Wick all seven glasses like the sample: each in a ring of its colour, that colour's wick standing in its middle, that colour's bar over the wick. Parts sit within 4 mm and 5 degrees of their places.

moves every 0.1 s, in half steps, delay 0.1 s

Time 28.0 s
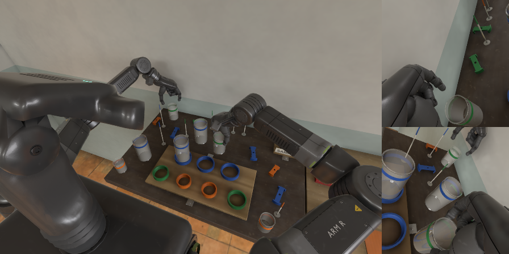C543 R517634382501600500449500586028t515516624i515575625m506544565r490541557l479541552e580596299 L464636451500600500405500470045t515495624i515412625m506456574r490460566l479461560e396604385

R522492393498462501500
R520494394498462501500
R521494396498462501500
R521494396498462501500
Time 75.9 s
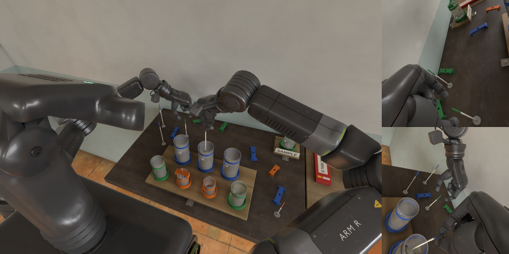C543 R503609371495600507454491589000t515537624i516553626m507544573r490540565l479539558e578580299 L482635416507600501401507487018t515477624i515432626m507457574r490460566l479461560e388610383

R501574497 L499512498t500500499i500504499r500500499l500500499
R501554497 L499508498t500499500i500503500l500501500
R498532497 L499506498i500502500
R499514498 L499504498m500500499
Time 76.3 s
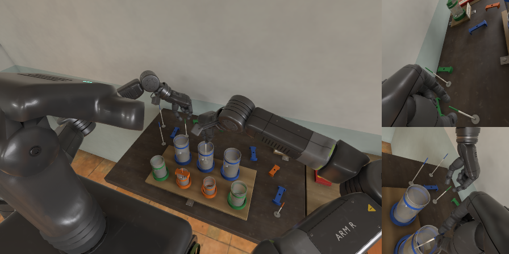C543 R503624371495600507454491589000t515537624i516553626m507544573r490540565l479539558e579588299 L482637417507600501401507487009t515472624i515438625m507457574r490460566l479461559e387610383

R499504498 L499502498t500498500i500500499m499500500
R499502498 Lt500497500
R499504498 Li500499500m500500501
hold
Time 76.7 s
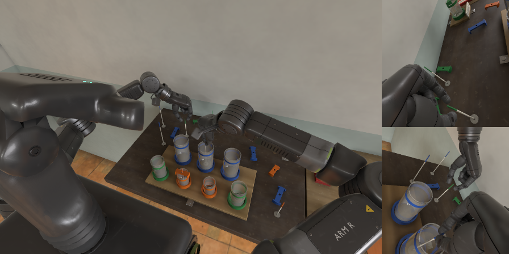C543 R503626371495600507454491589000t515537624i516553626m507544573r490540565l479539558e580589299 L482638417507600501401507487006t515469624i516440625m506456574r490460566l479461560e387611383

hold
L499498498
hold
Ri500499500 Lt500497500i500502500
R499500498t500501500 Lt500495500i500504500
Rt500499500i500501500 Lt500495500i500505500
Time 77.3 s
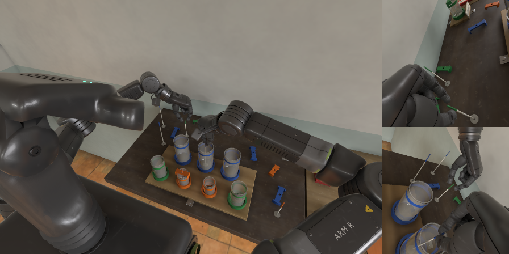C543 R503626371495600507454491589000t515537624i516553626m507544573r490540565l479539558e580589299 L482638417507600501401507487003t515466624i516440625m506456574r490460566l479461560e387611383

Rt500498500 Lt500495500i501505500
Rt500497500i500502500 Lt500495500i501505500
Rt500497500i500503500 Lt500495500i501505500
R501496497t500496500i499507500m500500501l500500501 Lt500499499i500502499
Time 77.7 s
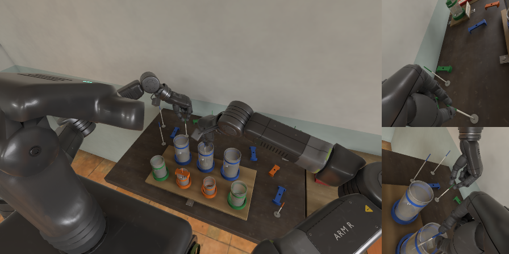C543 R503627371495600507454491589000t515535624i516554626m507544573r490540565l479539558e580590299 L482638417507600501401507487000t515461625i516445626m506456574r490460566l479461560e387611383

R501478497t500498500r500500501 Lm500500499l500499499
R500460500 Lr500500499
R500454512 Lm500500498
R504462528 L499496498i500501500
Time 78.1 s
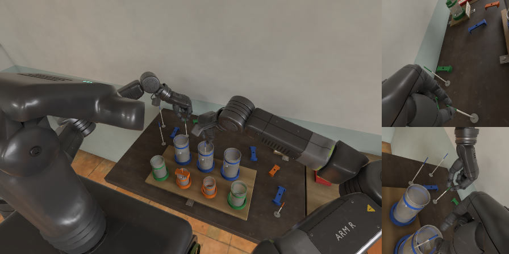C543 R503622371495600507454491588005t515532624i516560626m507544574r490540566l479539559e579588299 L482638417507600501401507487000t515461624i516445625m506456574r490460565l479461559e387611383

R510482556 L499478498500502500500
R514502581e473502543 L500456496500506500500i500501500
R517512596499500498500e469504548 L497428492500510500500
R518514602e462510555 L495406484501516502500r500500499
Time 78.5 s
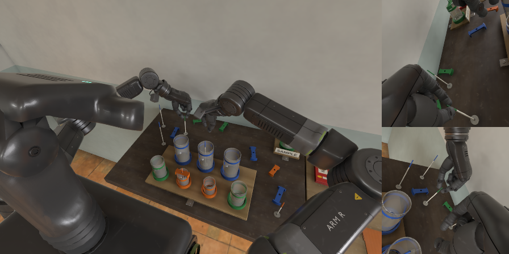C543 R505619385495600507454492589005t515532624i515561626m507544574r490540566l479539559e576587305 L482632416507600501401507490000t515461624i516445626m507456572r490460565l479460559e388609383

R519514604e459514555 L488394470500518500500
R519516604e453512556 L482400454500520500500
R519514604 L473414436500520500500
R517516603501500497500 L467426423500520500500
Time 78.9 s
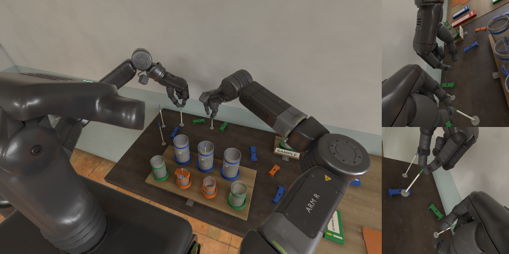C543 R510623407495600506454493588005t515532624i515561626m507544574r490540566l479539559e567588316 L479612410507600500400507503000t515461624i516445626m507456572r490460564l479460559e389600385

R517516596 L461448413500518500500
R516518587 L457464404500520500500
R512524559503502498500 L458480398498520501500e456498488
R506526532 L457488397498520501500
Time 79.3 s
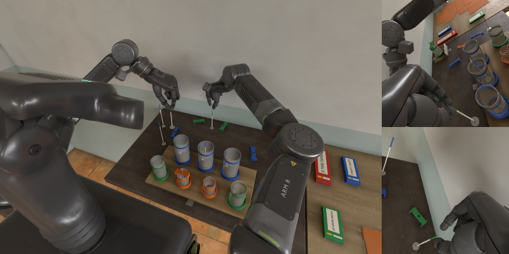C543 R513627426496600505454494588005t515532624i515561626m507544574r490540566l479539559e553591329 L471602392507600500402507517000t515461624i516445626m507456572r490460564l479460559e382597383

R505516511 L458492394498520501500
L460498397498518501500
L464512407498518501500
L468526421498516501500
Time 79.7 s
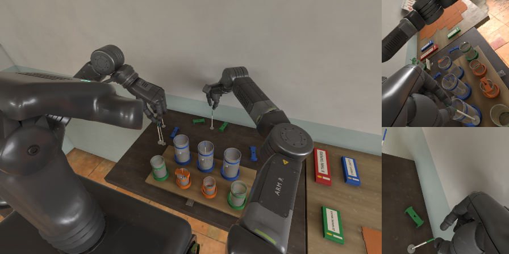C543 R513630429497600506454493589005t515532624i515561626m507544574r490540566l479539559e549593331 L463601373507600499404507529000t515461624i516445626m507456572r490460564l479460559e374597380

L481536448498514501500
L493536474498510501500
L499522491
L500508496
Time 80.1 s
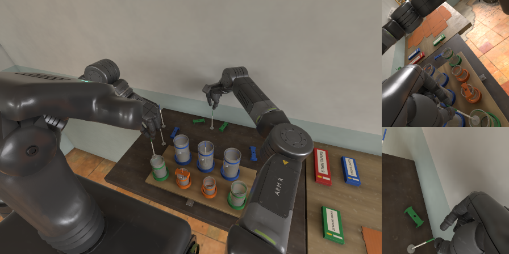C543 R513630429497600507454493589005t515532624i515561626m507544574r490540566l479539559e549593331 L458608362506600498408506538000t515461624i516445626m507456572r490460564l479460559e369601378

hold
hold
hold
hold
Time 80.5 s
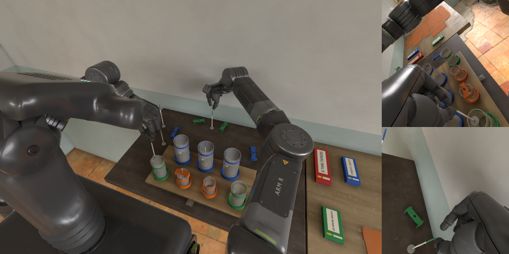C543 R513630429497600507454493589005t515532624i515561626m507544574r490540566l479539559e549593331 L458609362506600498408506538000t515461624i516445626m507456572r490460564l479460559e368602378

R503498498 L503498498
L505498497
R502498496
hold
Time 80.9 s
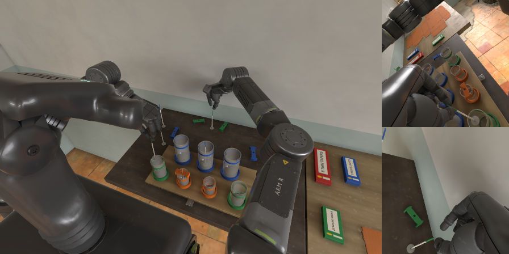C543 R514630429497600507454493589005t515532624i515561626m507544574r490540566l479539559e549593331 L458609362506600498408506538000t515461624i516445626m507456572r490460564l479460559e369602378

hold
hold
R501512497 L499508498498500494500e477508491
R501526497498500501500 L494524499497500488500
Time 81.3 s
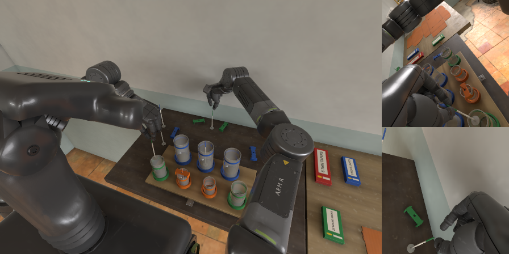C543 R514630429497600507454493589005t515532624i515561626m507544574r490540566l479539559e550593331 L459609362506600498408507538000t515461624i516445626m507456572r490460564l479460559e369602378

R501530497 L494550499
R499522498 L499572498
R501518497 L501582497
R502514496 L501580497
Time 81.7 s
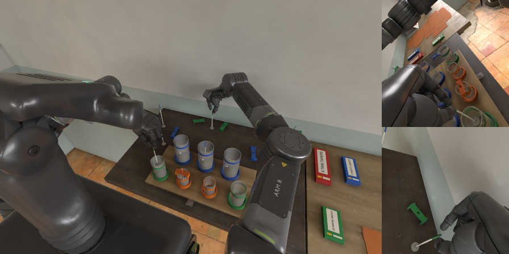C543 R514636429497600506454493589005t515532624i515561626m507544574r490540566l479539559e550597331 L458621362511599496408512538000t515461624i516445626m507456572r490460564l479460559e362607374

L501558497
R501500497 L501532497
L501514497
R501498497 L502506496
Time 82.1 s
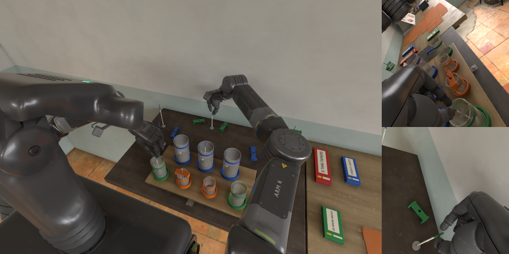C543 R514638429497600506454493589005t515532624i515561626m507544574r490540566l479539559e550598331 L458632362511599496408512538000t515461624i516445626m507456572r490460564l479460559e359612371

L502502496
L501502497
L501502497
hold
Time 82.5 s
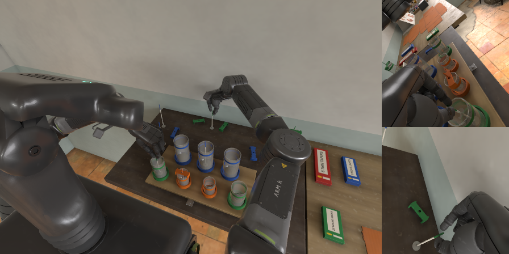C543 R514638429497600506454493589005t515532624i515561626m507544574r490540566l479539559e550598331 L458633362511599496408512538000t515461624i516445626m507456572r490460564l479460559e359613370

hold
hold
Rt500505500i501494500 L502498499i500501500
L502500499t500499500i500501500
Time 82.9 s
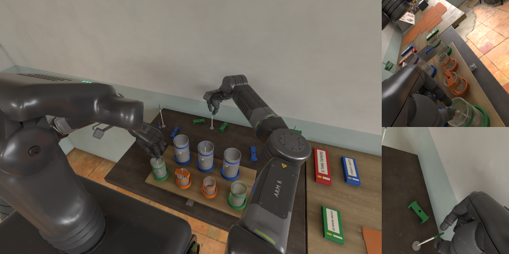C543 R514638429497600506454493589005t515532624i516560626m507544574r490540566l479539559e550598331 L458633362511599496408512538000t515461624i516445626m507456572r490460564l479460559e359613370

Ri501493499 Lt500501500i500499500
Rt500504500i501494499 Lt500502500i500498500
Rt500504500i500496500 Lt500503500i500497500
Rt500500499i500499500 L501494497t500505500i499495500
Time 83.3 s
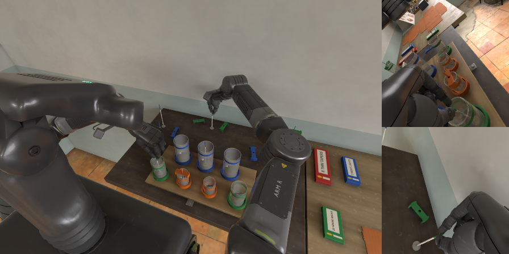C543 R514638429497600506454493589000t515537624i517553626m507544574r490540566l479539559e550598331 L458633362511599496408512538000t515462624i516444626m507456572r490460564l479460559e359613370

Rt500500499r500500499 L501478497500496500500m500500501r500500501l500500501
Rm500500499l500500499 L500458504500492500500
Rt500502500 L500448529501486502500m500500501r500500501
R501494497 L498452556501478502500m500500501r500500501
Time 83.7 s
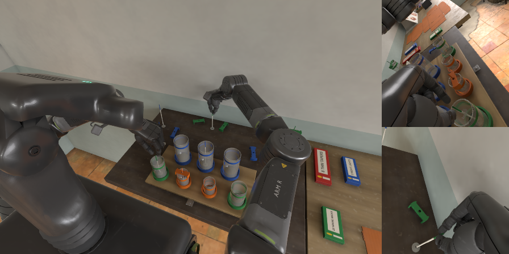C543 R514638429497600506454493589000t515537624i517553626m507544574r490540565l479539559e550598331 L458629362511599496407512536004t515467624i515440626m507456573r490460565l478461559e359612371

R501478497500498500500i500499499 L498466582499470503500e500476504
R501456494500494500500 L496478600500466504500
R503428486500490500500r500500499e502462499 L494484606500466504500
R505410475500486500500i500498500m500500499e509456492 L496488605502466503500
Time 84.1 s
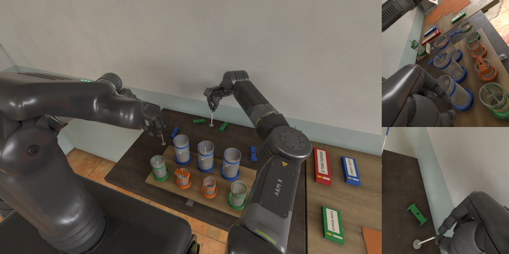C543 R514634429497600506453493588000t515537624i516553625m507544573r490540565l479539558e549596331 L457622379510599498402510517004t515467624i515439626m507456574r490460566l478460559e360607372

R510404456500482500500e522456483 L497490599502468503500
R509408437500480500500 L496494590502472503500
R513422420500482500500 L498506563501478502500
R514436408500482500500 L498516534501484502500
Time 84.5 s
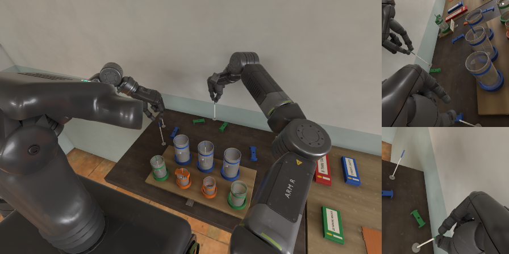C543 R515614419496600506441493581000t515537624i516553626m507544572r490540564l479539558e554587327 L456621402508600500401508493004t515467624i515439626m507456574r490460566l478460559e363606374

R516450399500482500500 L500516512
R516460395498480501500e560494438 L501504502
R516472392498480501500e558498434
R517480389498482501500e555504431
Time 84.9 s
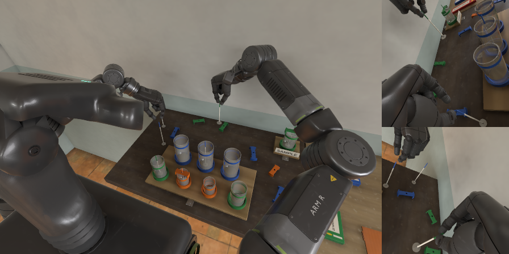C543 R518604399496600506431493572000t515537624i516553626m507544572r490540564l479539558e567585316 L456623405507600501401507488004t515467624i515439626m507456574r490460566l478460559e363606374

R517488389498482501500e552510429
R517492389498482501500
R517494389498480501500
R516496388498480501500
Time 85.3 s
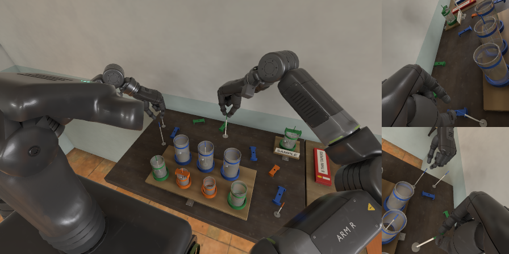C543 R521601376495600505423493563000t515537624i516553626m507544572r490540564l479539558e578586301 L456623405507600501401507488004t515467624i515439626m507456574r490460566l478460559e363606374

R517496389498482501500
R516494388498482501500
R515496390498482501500e525510420
R514500393498480501500e519504419
